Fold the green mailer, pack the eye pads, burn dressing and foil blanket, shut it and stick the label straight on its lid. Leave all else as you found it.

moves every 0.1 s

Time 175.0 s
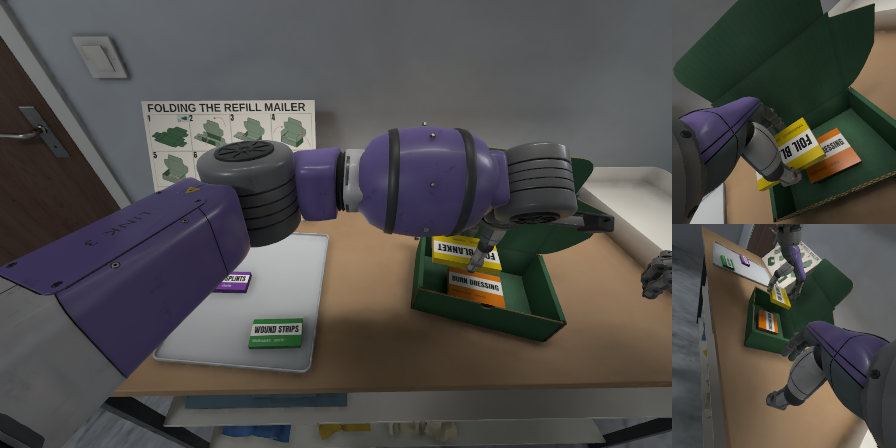C542 R626586298493600506425491565064t515507624i521586626m504586626r487588621e624540214 L560589328499600498476498403065t515493624i521414625m504414626r487414621e480543304 E514542

L532523490
L517534495501501499500
L505537499
L500534500
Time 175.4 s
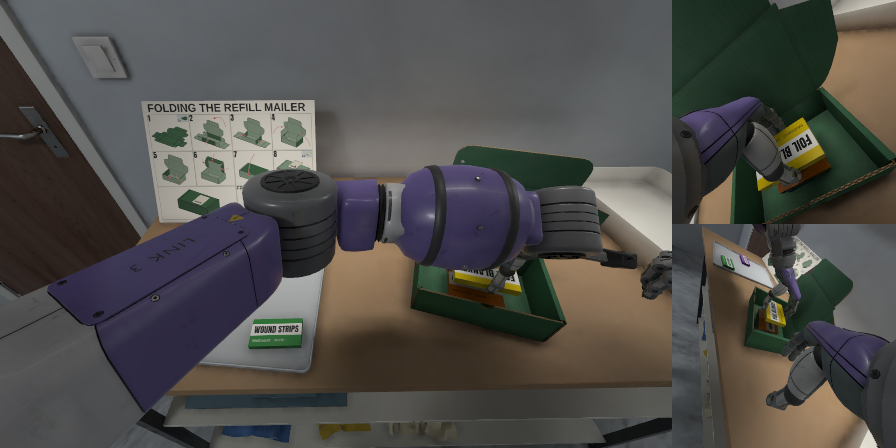C542 R626586298493600506425491565064t515507624i521586626m504586626r487588621e624540214 L571599325499600498473498404065t515493624i521414625m504414626r487414621e488549300 E514542

L500524500
L500513500
L499505500
hold
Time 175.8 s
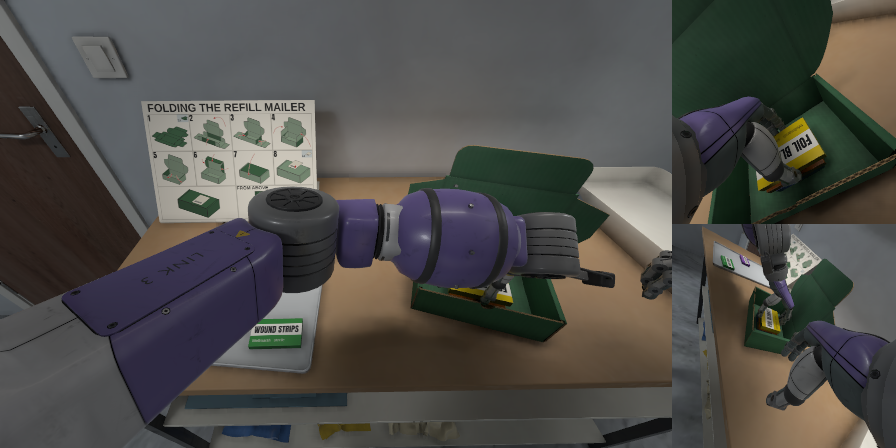C542 R626586298493600506425491565064t515507624i521586626m504586626r487588621e624540214 L571608325500600498473498404065t515494624i521414625m504414626r487414621e489553298 E514542

hold
L500500500t500487500i499508500m500504500r501502500
Lt500496500i500503500m500501500r500501500
Lt500501500i500499500m500499500r500499500
Lt500501500r500498500
Lt500501500i500498500m500498500r500497500
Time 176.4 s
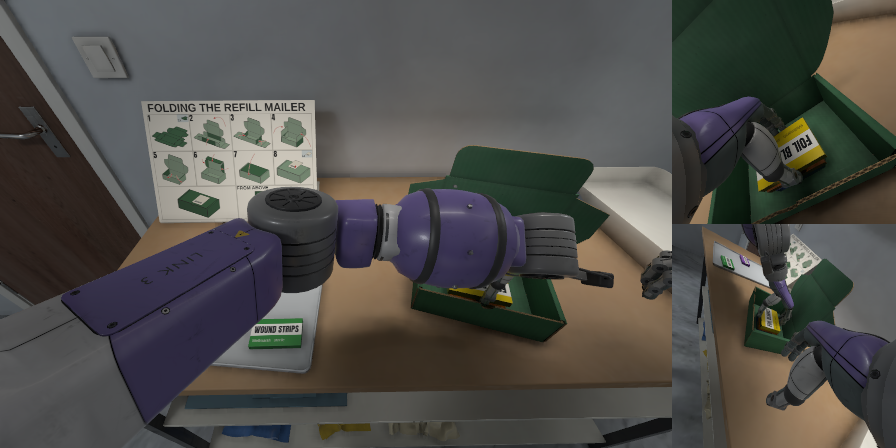C542 R626586298493600506425491565064t515507624i521586626m504586626r487588621e624540214 L571608325500600498473499404068t515496624i521413625m504413626r488413621e488553298 E514542

Lt500502500i500497500m500497500r500497500
Lt500505500i500493500m500494500r500494500
Lt500506500i500493500m500493500r500493500
Lt500504500r500495500
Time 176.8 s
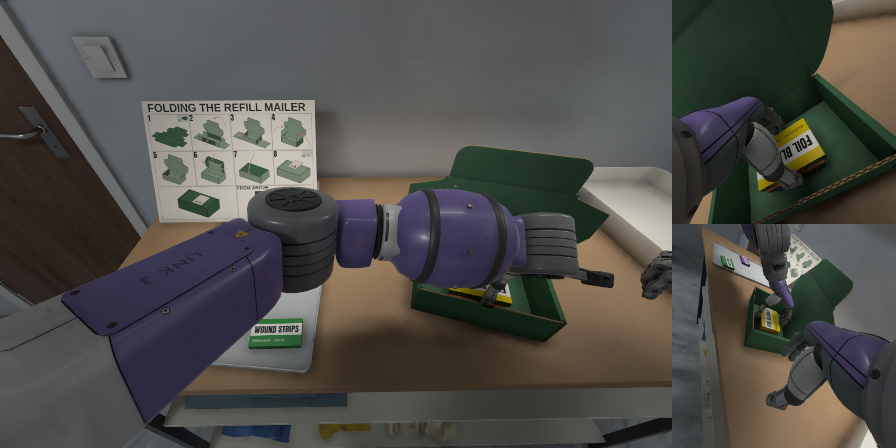C542 R626586298493600506425491565064t515507624i521586626m504586626r487588621e624540214 L571608325500600498473499404079t515500624i521406626m504407626r488406622e488553299 E514542

hold
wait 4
L500499500
L500494500e501493502
L500486500
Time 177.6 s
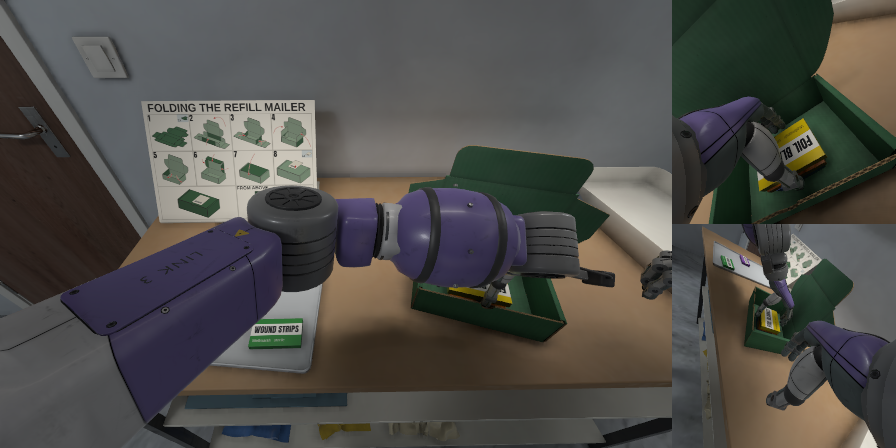C542 R626586298493600506425491565064t515507624i521586626m504586626r487588621e624540214 L571607325500600498473499404082t515502624i521405625m504405626r488404622e488552299 E514542

L500471500
L498458500500502500500
L492458499501507499500
L485468499503513498500
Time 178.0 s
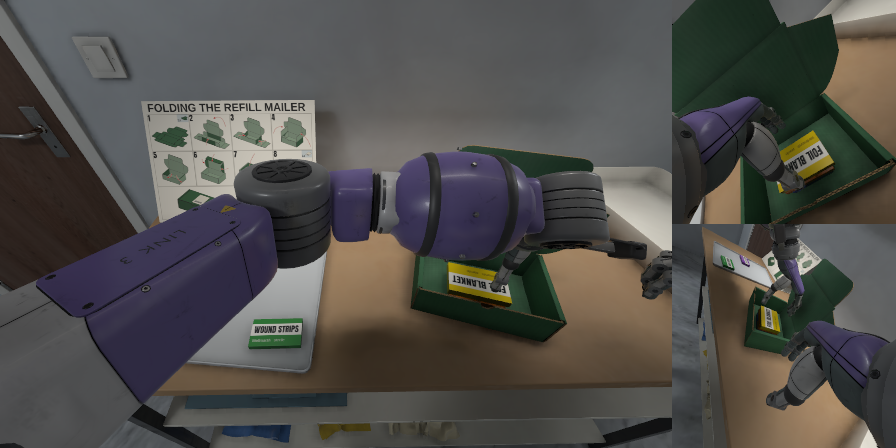C542 R626586298493600506425491565064t515507624i521586626m504586626r487588621e624540214 L570593325501600499469499405082t515502624i521405625m504404626r488404622e486545302 E514542

L481480499504516498500e465490516
L480490499504516497500e464494514
L480494499504517497500
L480496499504517497500
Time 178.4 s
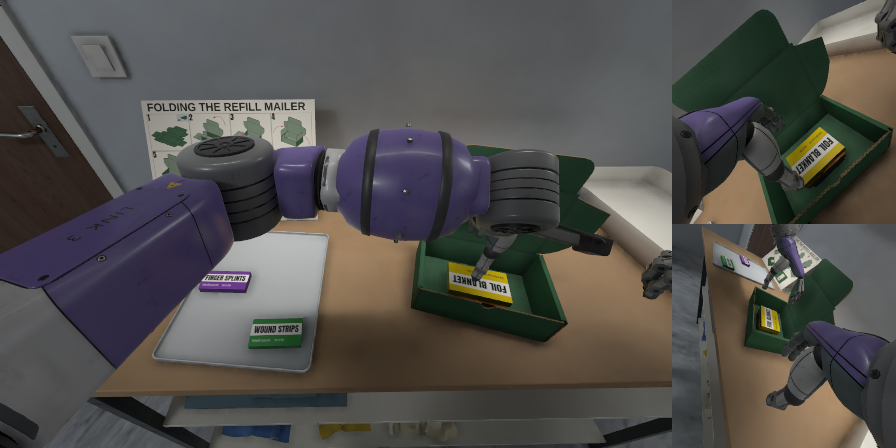C542 R626586298493600506425491565064t515507624i521586626m504586626r487588621e624540214 L562587324505600505448507415082t515502624i521405625m504404626r488404622e471542307 E514542

L480497499504517497500
L480497498504516497500
L479497498504517497500
L480497498504516497500
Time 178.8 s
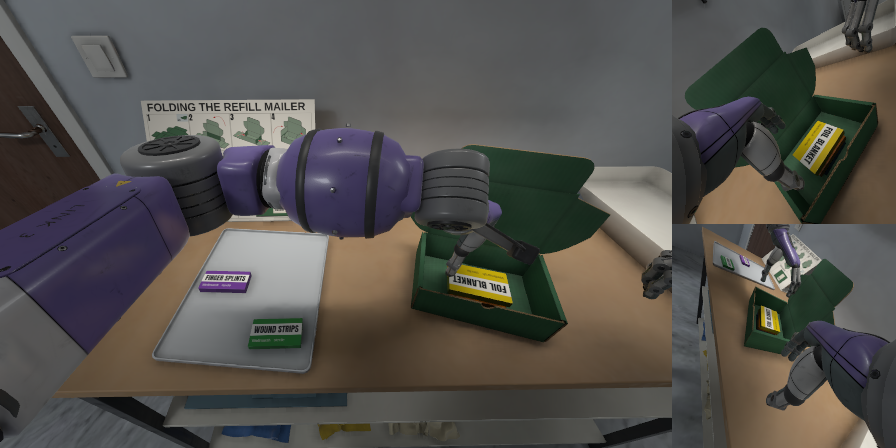C542 R626586298493600506425491565064t515507624i521586626m504586626r487588621e624540214 L554585323511599510430515431082t515502624i521405625m504404626r488404622e455543309 E514542

L487498499503510498500
hold
hold
hold
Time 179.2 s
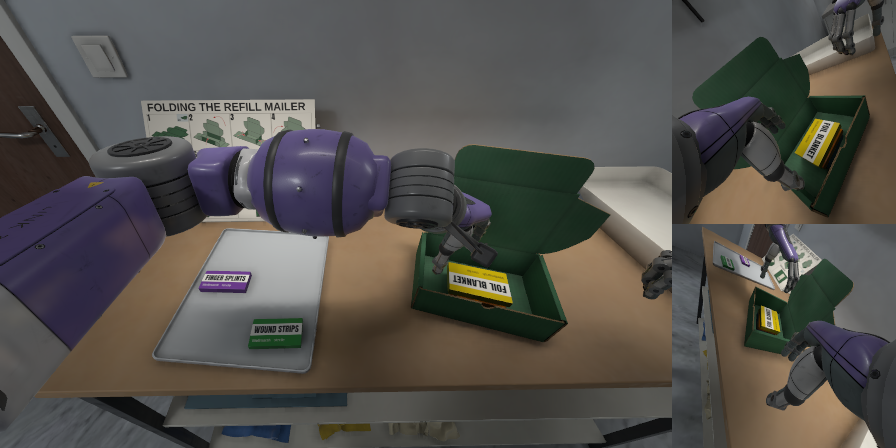C542 R626586298493600506425491565064t515507624i521586626m504586626r487588621e624540214 L551585323514598511424518438082t515502624i521405625m504404626r488404622e450544309 E514542

hold
Rt499498500i499503500m500495498r500498500
Rt500492501i498509501m500481490r500484496
Rt500489500i496515499m501462470r502460478
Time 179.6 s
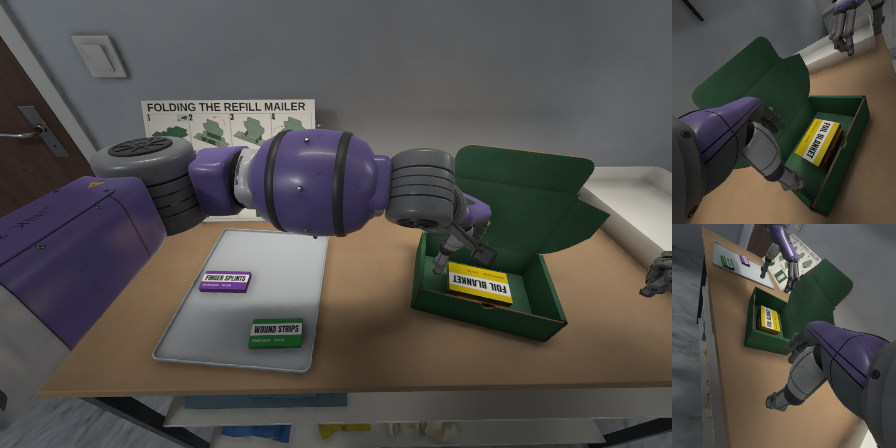C542 R626586298493600506425491565065t515504625i520590626m504579623r487583621e624540214 L551585323514598511424518438082t515502624i521405625m504404626r488404622e450544309 E514542

Rt500486499i495514498m502464455r502457459
Rt500488498m502479461r502470455
Ri498505498r501490467
Rm500499493r501498487
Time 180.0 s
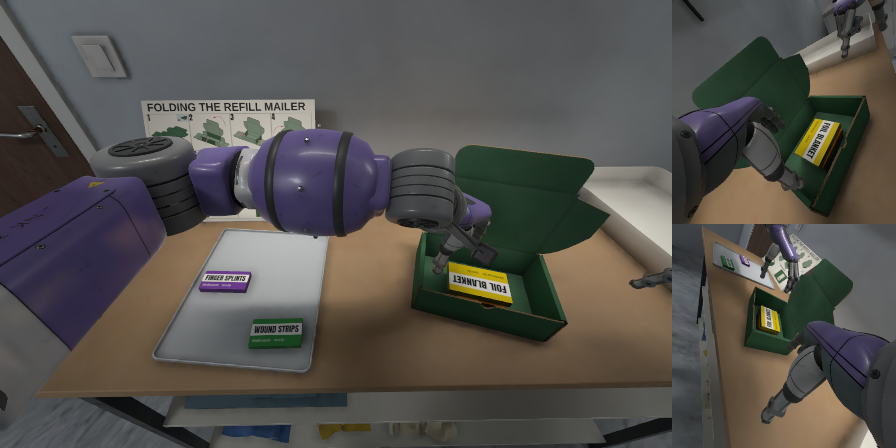C542 R626586298493600506425491565071t515488623i515604624m506544576r490540570e624540214 L551585323514598511424518437082t515502624i521405625m504404626r488404622e450543309 E514542

Ri500502500r500500494
Rr500501497
Lm500501500
Lt500502500i499497500m500516496r500507500
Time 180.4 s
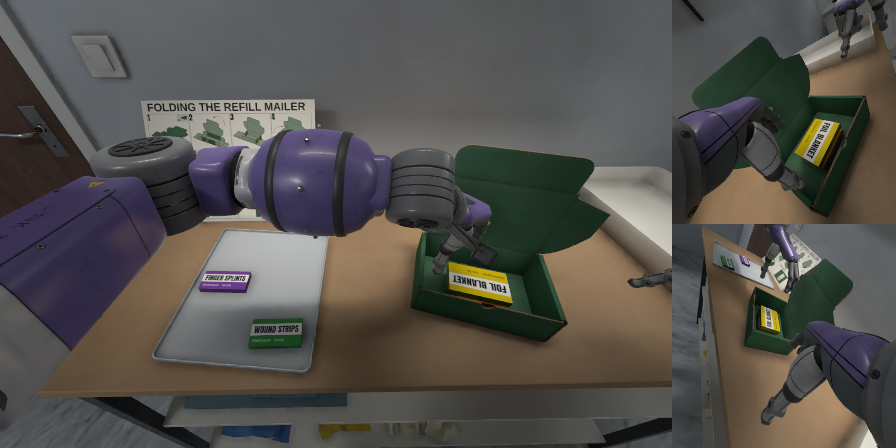C542 R626586298493600506425491565072t515488623i515606624m506543575r490540566e624540214 L551585323514598511424518437082t515502624i521405625m504405626r488405622e450543309 E514542

Lt500506500i496493500m501537483r500533491
Lt500509499i495491499m502547460r502552469
Lt500508498i495493498m502534456r502545451
Lm501515471r502521457
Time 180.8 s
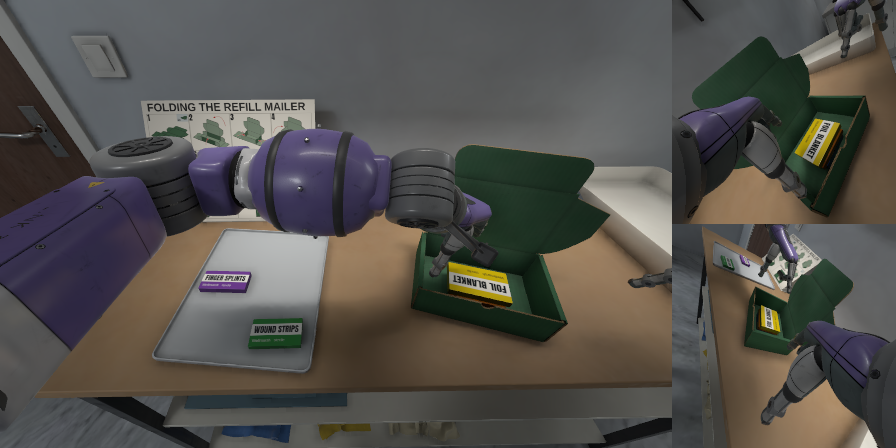C542 R626586298493600506425491565072t515488623i515606624m506543575r490541566e624540214 L551585323514598511424518437070t515511623i516396624m506455583r490459583e450543309 E514542

Lr501505475
Lt500501500m500501494
Lr500501496
Lr500500498
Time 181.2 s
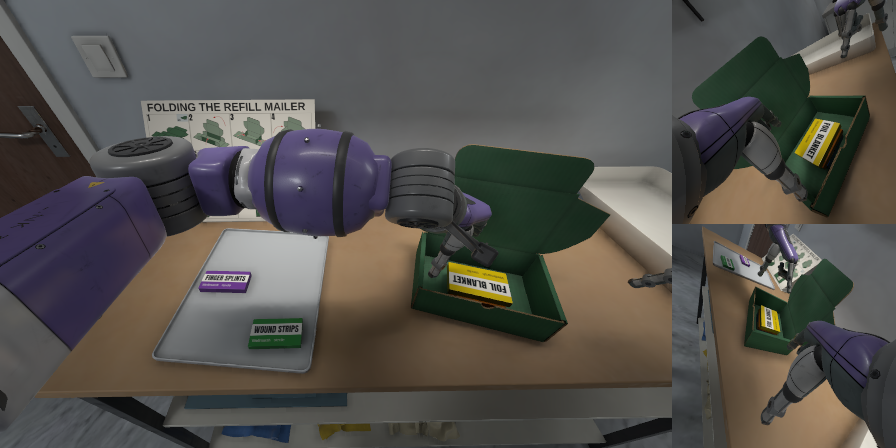C542 R626586298493600506425491565072t515488623i515606624m506543575r490541566e624540214 L551585323514598511424518437071t515513623i515396624m506456574r490460567e450544309 E514542

hold
hold
B500498500
B501494499
B501488497
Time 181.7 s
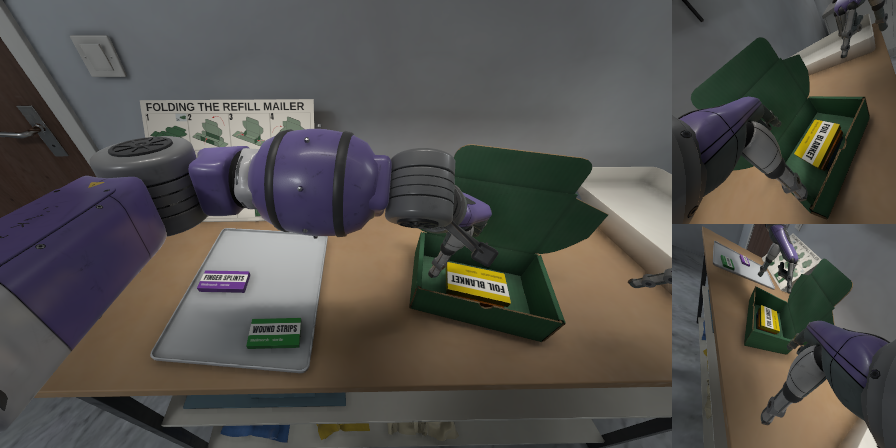C542 R626586298493600506425491565072t515488623i515606624m506543575r490541566e625540214 L551584323514598511424518438071t515512623i515396624m506456574r490460566e450544309 E514542

B501481495
B502474494
B503469494
B503467493
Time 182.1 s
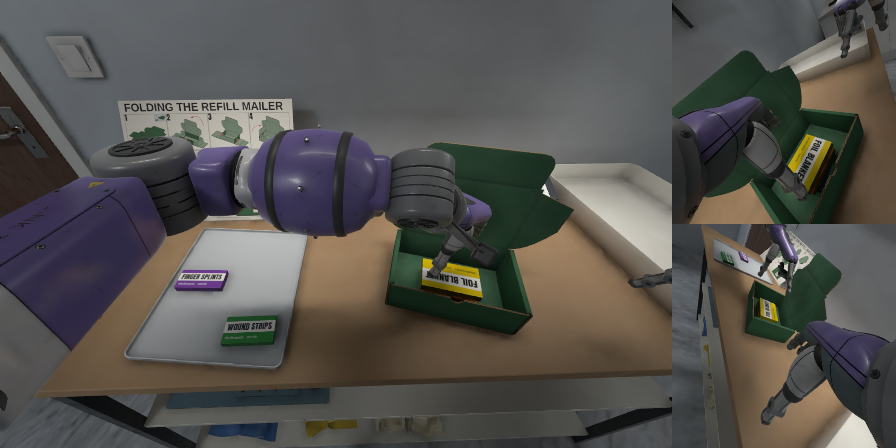C542 R626586298493600506425491565072t515488623i515606624m506543575r490541566e623540214 L551585323514598511424518438071t515512623i515396624m506456574r490460566e448544309 E514542

B503465492
B503465492
B503465492
B502468493
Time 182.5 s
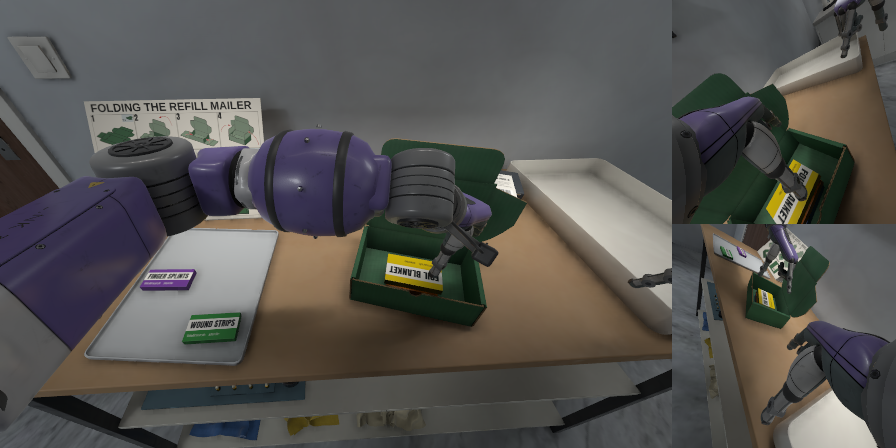C542 R626586298493600506425491565072t515488623i515606624m506543575r490541566e624540214 L551585323514598511424518437071t515512623i515396624m506456574r490460566e450544309 E514542

B502472494
B502476495
B502482496
B501488497
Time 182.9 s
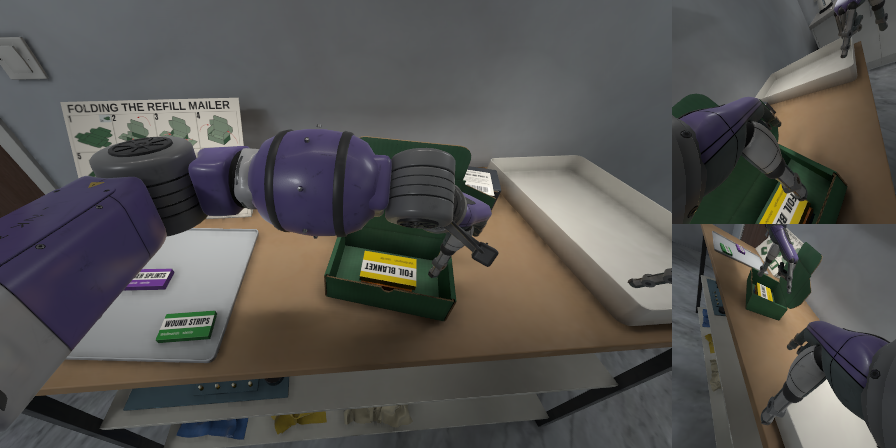C542 R625586298493600506425491565072t515488623i515606624m506543575r490541566e623540214 L551585323514598511424518437071t515512623i515396624m506456574r490460566e449543309 E514542

hold
hold
hold
hold
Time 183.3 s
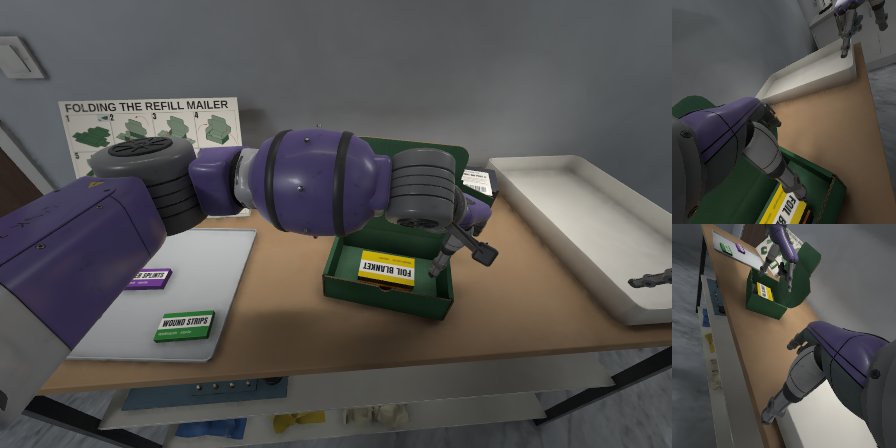C542 R626586298493600506425491565072t515488623i515606624m506543575r490541566e625540214 L551585323514598511424518437071t515512623i515396624m506456574r490460566e450543309 E514542

hold
hold
hold
hold
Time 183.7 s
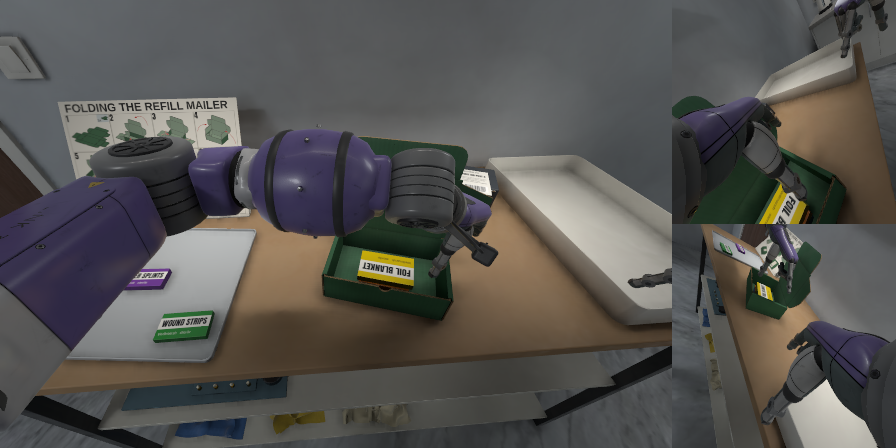C542 R626586298493600506425491565072t515488623i515606624m506543575r490541566e624540214 L551585323514598511424518437071t515512623i515396624m506456574r490460566e450544309 E514542

R500497500 L500497500e500504499
R500490500501500500500e499499500 L500489500501500500500e501510495
R500480501e497495500 L500480500e502510490
R500473500501500500500e496491502 L500472500e503504487
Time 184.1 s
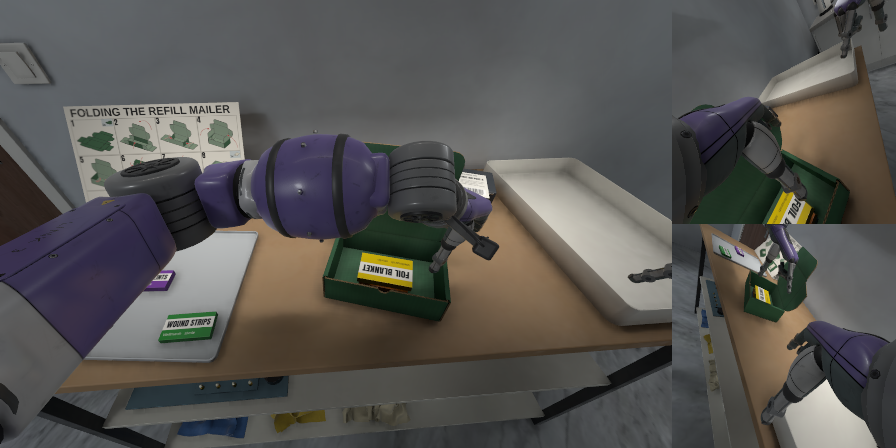C542 R626584300493600507425490565072t515488623i515606624m506543575r490541566e624544216 L551583325514598512424519438071t515512623i515396624m506456574r490460566e450551309 E514542

R500467500e495488503 L500468500501500500500e505498486
R500472500e495487503 L500473500e504493486
R500476500500500499500e494487504 L500476500e503489486
R500479500e493488504 L500479500e502488485
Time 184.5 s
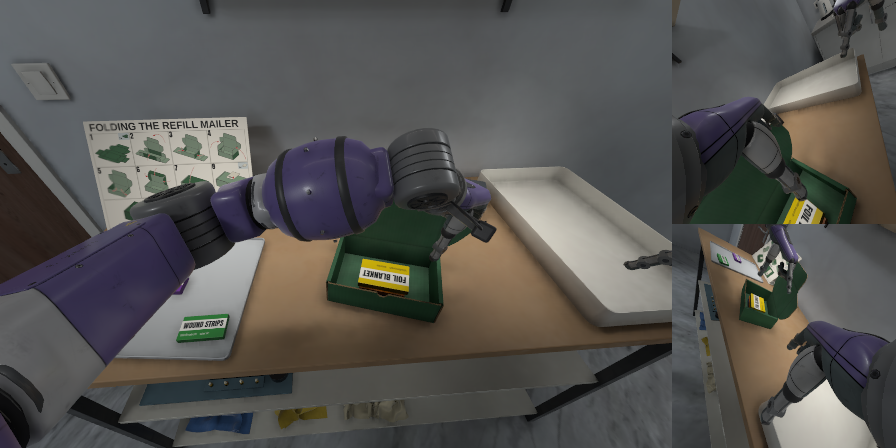C542 R627584305494600508425490565072t515488623i515606624m506543575r490541566e623549222 L553582330514598513424519438071t515512623i515396624m506456574r490460566e454559309 E514542

R500480500500500500500e492488505 L500479500e503488484
R500482500e490489506 L500482500e503490482
R500487500499500500500e488491508 L500488500e504493479
R500496500498500500500e487496510 L501498499499500500500e504499478
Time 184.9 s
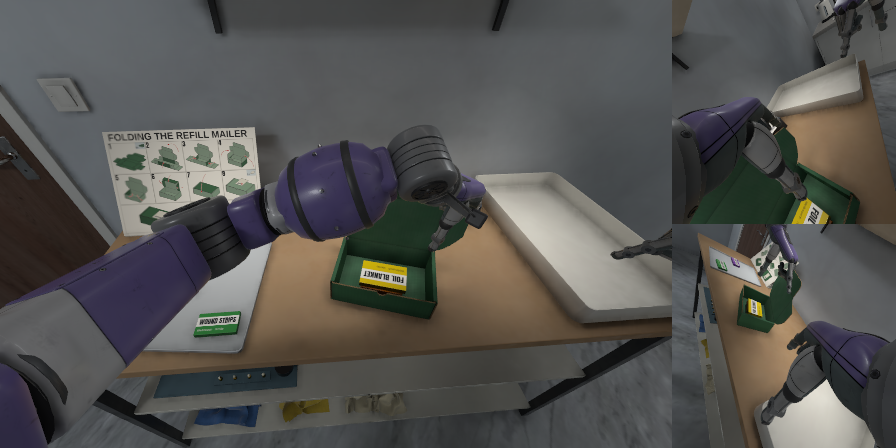C542 R629586313493599507425490565072t515488623i515606624m506543575r490541566e621555232 L554585338514598513424519438071t515512623i515396624m506456574r490460566e457564309 E514542

R499505500498500500500e491502508 L500505500498500500500e504506485
Re496504504 L500505500
R500502500499500500500
R501496500
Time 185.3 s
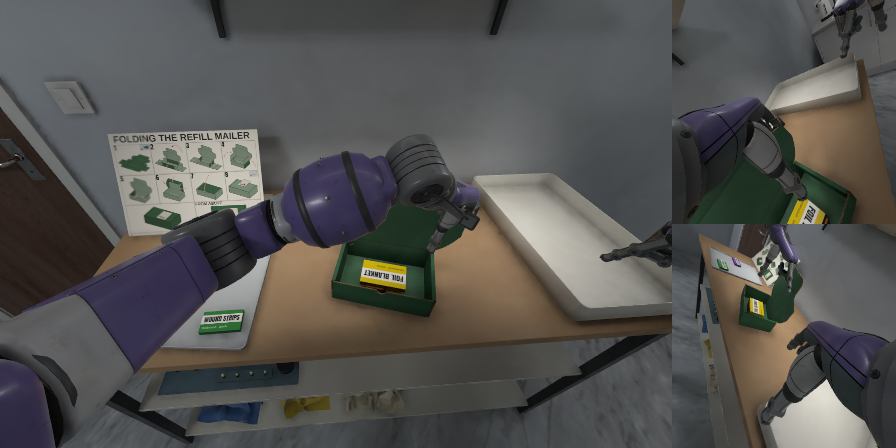C542 R629590314493600505425491565072t515488623i515606624m506543575r490541566e619557236 L555588339514598511424518438071t515512623i515396624m506456574r490460566e458568307 E514542

hold
E494500
E475500
E452500
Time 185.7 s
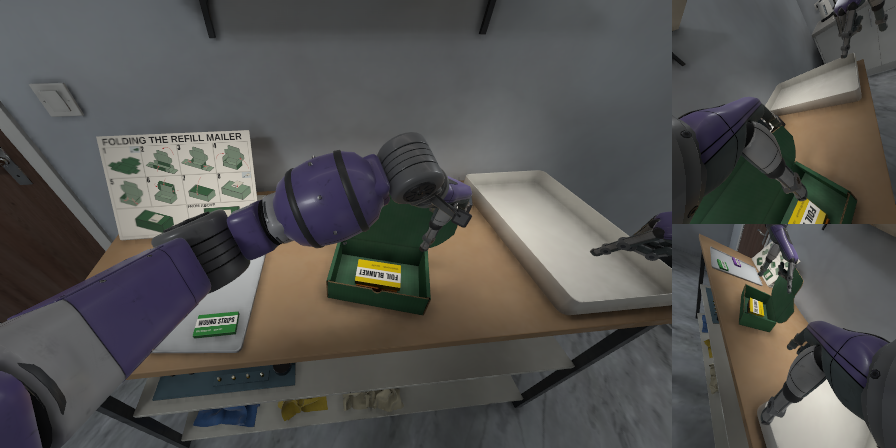C542 R625590320493600505422491562072t515488623i515606624m506543575r490541566e618557242 L549588342514598512427518434071t515512623i515396624m506456574r490460566e454567305 E511542

E441500
E452500
hold
hold
